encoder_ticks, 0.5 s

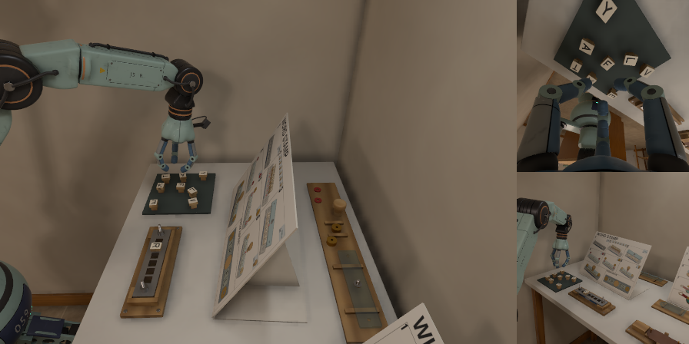R joints -26 25 73 -1 84 112, 446 230 109, -22 -4 -98, 8 -100 2, 38, tips 0 -27 147, 23 14 147, -23 13 147. Torso joints 147. Base. Camera 547 -558 618, 14 81 -58, 99 -17 1
1750,2334,2875,2033,3005,3325,38,0,-27,147,23,14,147,-23,13,147,147,0,0,2048

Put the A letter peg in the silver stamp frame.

1725,2469,2711,2079,3106,3687,38,0,-27,147,23,14,147,-23,13,147,147,0,0,2048
